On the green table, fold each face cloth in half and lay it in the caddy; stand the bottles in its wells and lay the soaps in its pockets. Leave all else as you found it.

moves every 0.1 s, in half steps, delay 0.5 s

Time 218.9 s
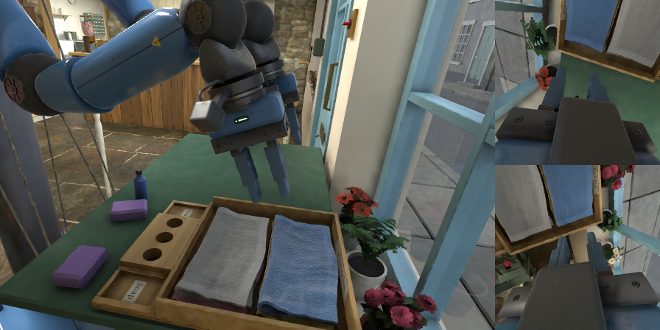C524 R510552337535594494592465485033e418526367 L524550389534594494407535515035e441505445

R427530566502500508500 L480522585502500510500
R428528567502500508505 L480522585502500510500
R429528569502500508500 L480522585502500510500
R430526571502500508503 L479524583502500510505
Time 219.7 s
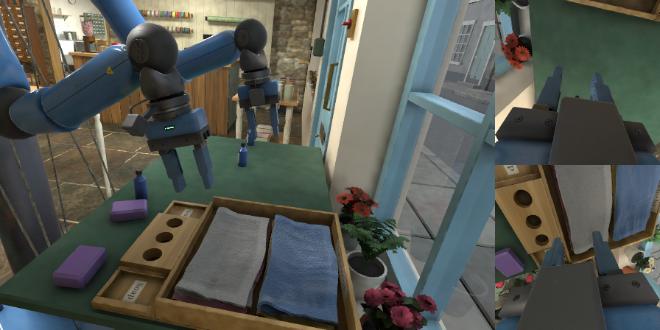C524 R480565363526596496595474485046e393540380 L515558424522598496404522515044e435523463

R435522577503500512500 L479534581502500510500
R436522579502500513500 L480534580502500510503
R438520578502500514500 L480534578502500508500
R439518577504500514504 L481534576502500508500
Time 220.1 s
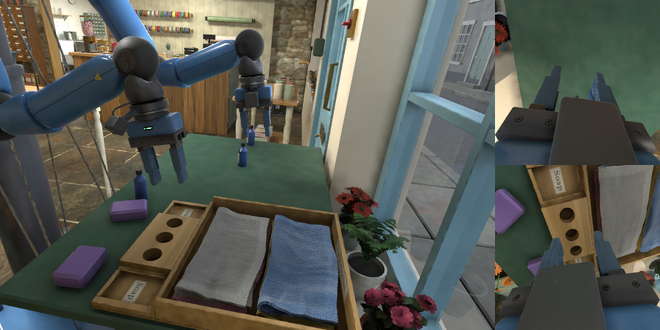C524 R464571379519598497597480484049e379543384 L510564442514599498402514515049e431528472

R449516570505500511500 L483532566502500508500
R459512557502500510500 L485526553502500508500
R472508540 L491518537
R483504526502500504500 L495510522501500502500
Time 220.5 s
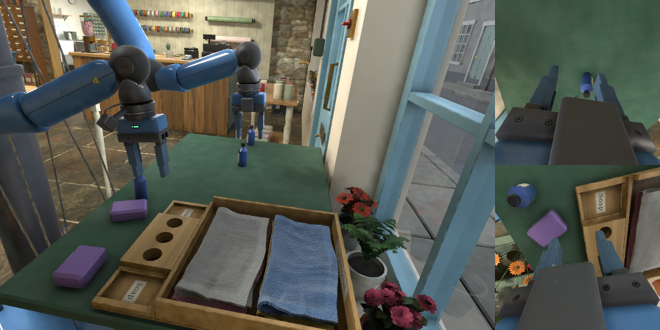C524 R450576395510599498598490484054e369544385 L506572460507600499401507515056e426532480

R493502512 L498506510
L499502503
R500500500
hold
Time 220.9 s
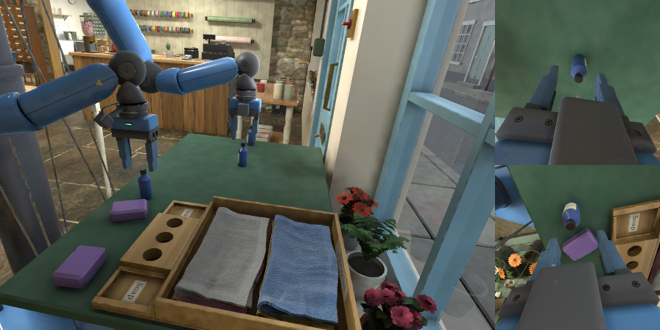C524 R438579410502600499599498484058e365544384 L501579475501600499401501515056e423535486

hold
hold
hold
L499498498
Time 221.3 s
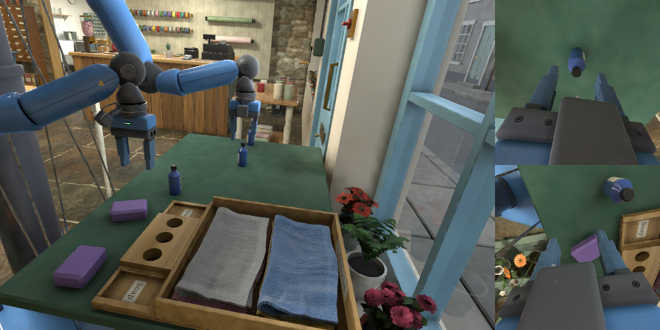C524 R435580414500600500599500484058e365544384 L501580478500600499401500515056e423535487

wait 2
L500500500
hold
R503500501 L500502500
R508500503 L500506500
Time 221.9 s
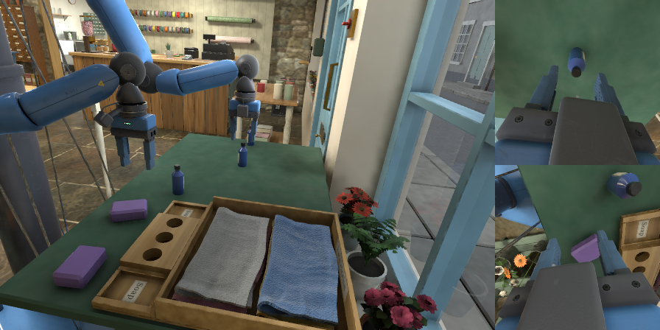C524 R435580414500600500599500484058e365544384 L501580478500600500401500515056e422535487

R517500508 L500512500
R531500514 L500520500
R540500519 L500526500
R543500521 L502528499
R545500521 L500530500
R545500521 L500530500
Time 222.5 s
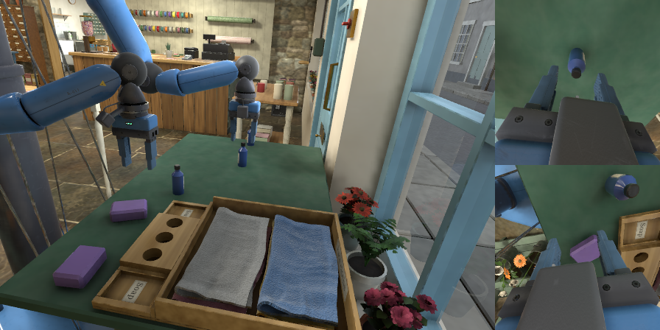C524 R437580414500600500599500484058e366544384 L501581478500600500401500515056e422535487

R545500521 L500530500
R543500520 L500528500
R537500518 L500524500
R527500514 L500516500
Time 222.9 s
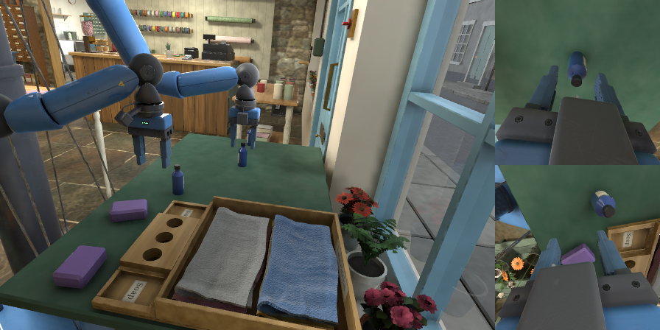C524 R445580418500600500599500484058e374544388 L501587478500600500401500515056e422535487

R515498508 L500510500
R505498502
hold
hold
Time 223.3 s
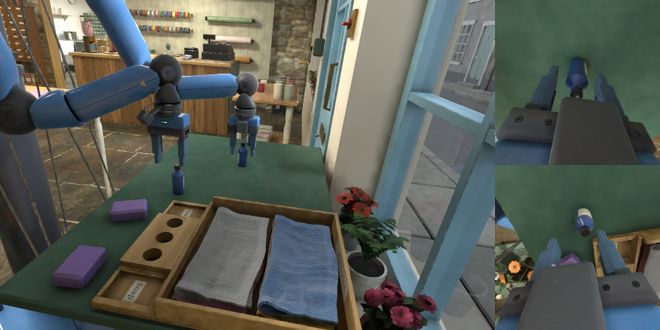C524 R456581423500600500599500484058e385542393 L501594478500600500401500515056e422536487

R500500500
R500502500
R500508500
R498516501
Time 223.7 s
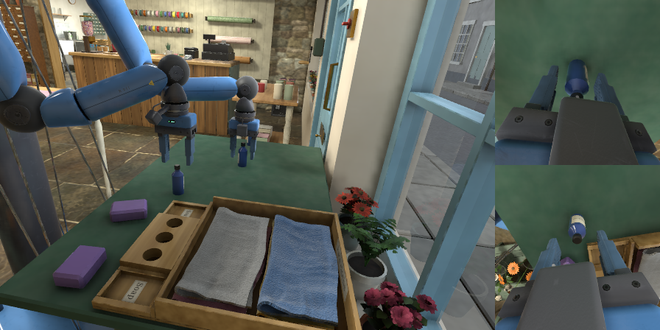C524 R458580424500600500599500484058e387542394 L501596478500600500401500515056e422536487

R497526499
R499532498
R499534498
R499536498
R500536500
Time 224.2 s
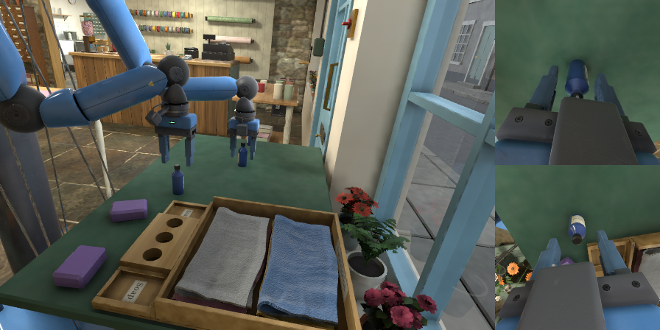C524 R458581424500600500599500484058e387542394 L501596478500600500401500515056e422536487

R500532500
R497522499
R497512499
R500506500
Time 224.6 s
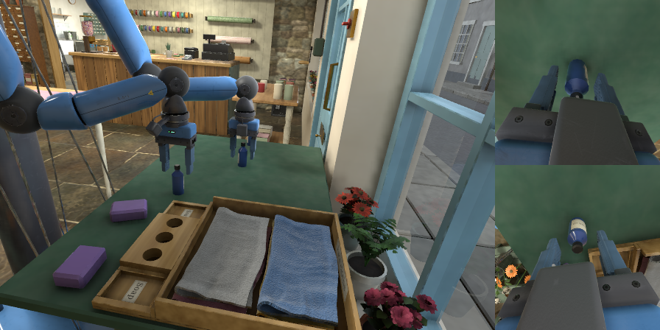C524 R458588424500600500599500484058e385542393 L501596478500600500401500515056e422536487

hold
hold
R500498500500500500496 L500500500500502500496
hold
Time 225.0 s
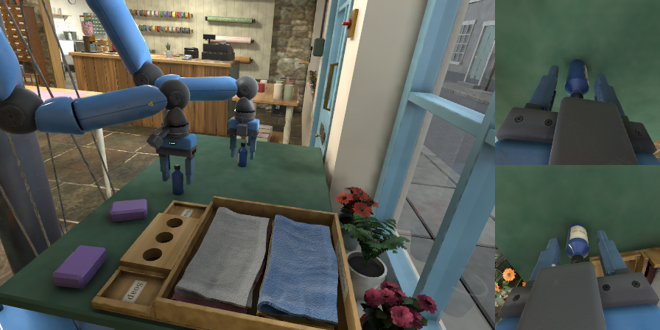C524 R458595424500600500599500484058e385542393 L501596478500600500401500515056e422536487

hold
hold
R500500500500500500496 L500498500500500500496
R500500500500500500496 L500498500500500500496
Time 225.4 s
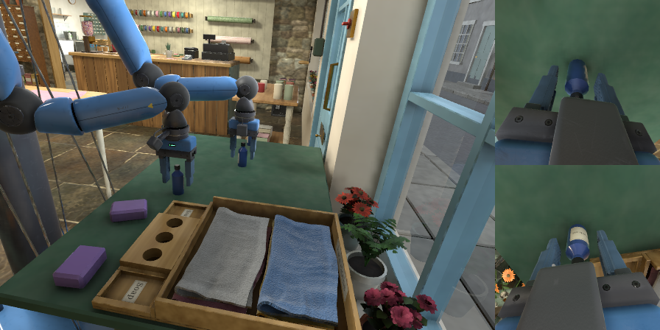C524 R458596424500600500599500484058e384542393 L501596478500600500401500516056e422536487

R500500500500500500496 L500500500500500500496
R500498500500500500496 L500500500500500500496
R500498500500500500496 L500500500500500500496
R498500501500500500496 L500500500500500500496
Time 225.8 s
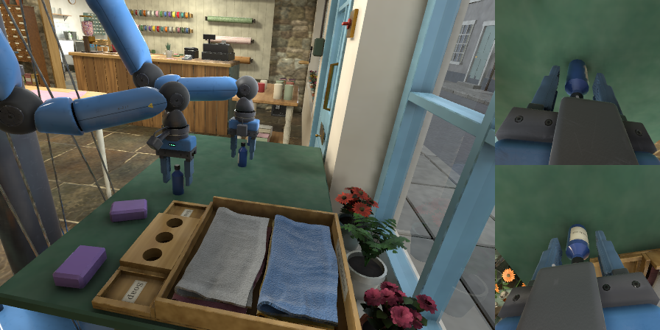C524 R458595424500600500599500484052e384542393 L501596478500600500401500516050e422536487

R498500501500500500496 L500500500500500500496
R500500500500500500496 L500498500500500500496
R500500500500500500496 L498498501500500500496
R500500500500500500496 L498500501500500500496
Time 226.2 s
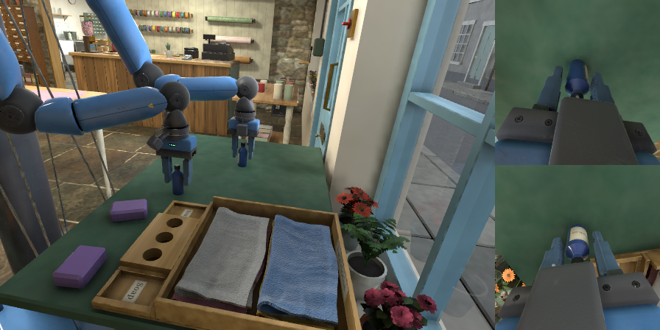C524 R458595424500600500599500484044e385542393 L501596478500600500401500516042e422535487

R500500500500500500496 L500500500500500500496
R500498500500500500496 L500500500500500500496
R500498500500500500496
L500500500500500500496
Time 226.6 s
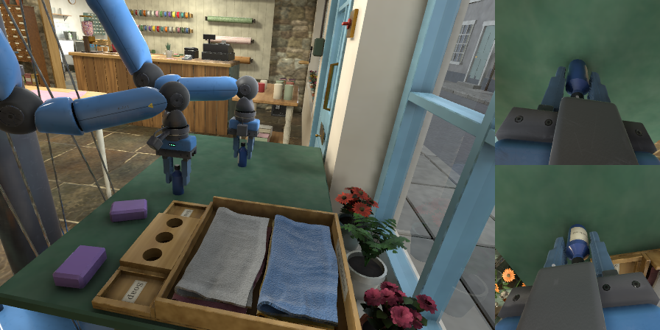C524 R458596424500600500599500484036e385542393 L501596478500600500401500516034e422535487

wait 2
R500496500 L500496500
R499490498 L500492500
R499482498 L499486498
R498474496 L496480497
R499468494 L496474497
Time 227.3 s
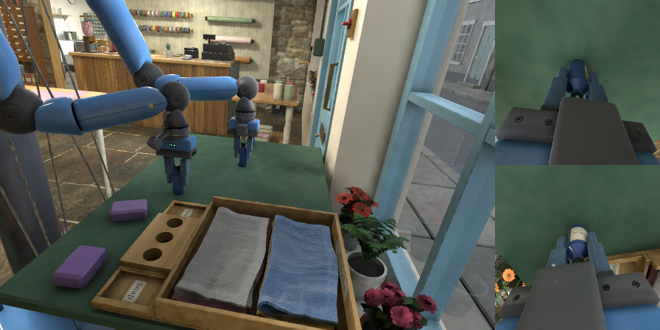C524 R458595424500600500599500484031e385542393 L501596478500600500401500516032e422535487

R500466491 L497470495
R502470486 L497474493
R502476477 L495480494
R504482461 L494486492
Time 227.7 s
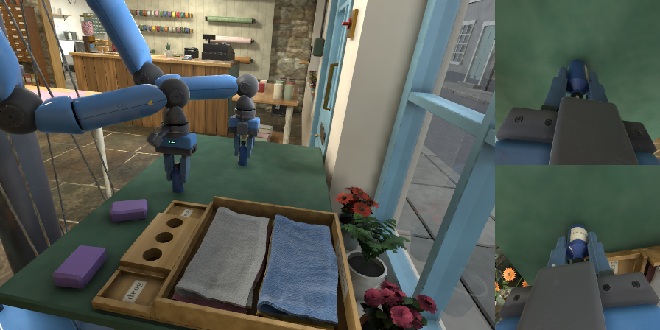C524 R458592424500600500599500484031e385542393 L501593477500600500401500516032e422536487

R501486442 L493488486
R503486423 L491490480
R506488411 L489490477
R506492406 L487492473
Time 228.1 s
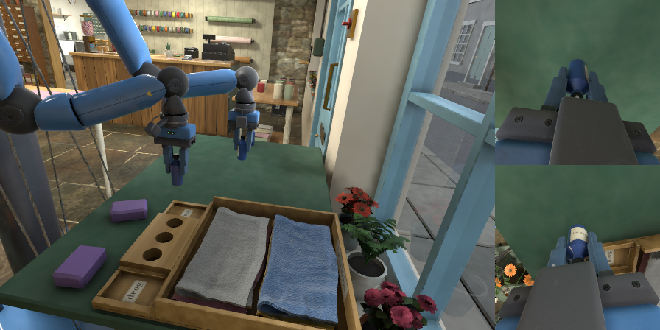C524 R458586421500600500599500484031e385542392 L500588476500600500401500516032e421536486

R506494406 L485492469
R506496409 L483492464
R505500412 L481494460
R505500412 L479496455
